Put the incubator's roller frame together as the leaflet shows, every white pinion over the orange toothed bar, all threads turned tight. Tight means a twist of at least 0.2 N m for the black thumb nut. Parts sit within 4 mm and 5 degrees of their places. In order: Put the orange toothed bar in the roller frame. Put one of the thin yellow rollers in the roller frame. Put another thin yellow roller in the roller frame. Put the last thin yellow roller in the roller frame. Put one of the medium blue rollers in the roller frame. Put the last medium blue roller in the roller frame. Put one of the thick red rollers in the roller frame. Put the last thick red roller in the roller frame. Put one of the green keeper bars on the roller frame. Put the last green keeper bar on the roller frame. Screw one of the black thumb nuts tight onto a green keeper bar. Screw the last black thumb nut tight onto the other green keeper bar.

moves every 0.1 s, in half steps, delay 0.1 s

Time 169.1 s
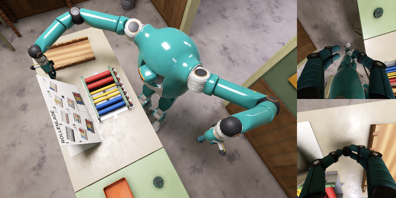C566 R365767408499600500459500591016t500482645i512515646m488515646e415696463 L582711291500600500401500490032t500525645i512476647m488476647e643681322

R615476526501422498500e529464575
R622492525501414498500e532470570
R619500515501412498500e526478557
R617504506501412498500e521486537
R603502482501412498500e507494509
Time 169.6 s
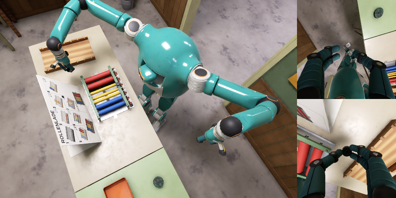C566 R394759413498600500410499544016t500482645i512515646m488515646e423687481 L582711291500600500401500490032t500525645i512476647m488476647e643681322

R588500456501412498500e490500483
R572502426501410498500
R557502405501412498500
R550502391501412498500
R543500386499414497500
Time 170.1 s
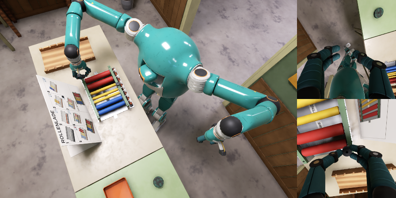C566 R416760399499600500407499464016t500482645i512515646m488515646e419689473 L582711291500600500401500490032t500525645i512476647m488476647e643681322

R539504393499420497500e481516390
R535512406500430500500
R522522442499458502500
R509530478498484499500
R502520496498496499500
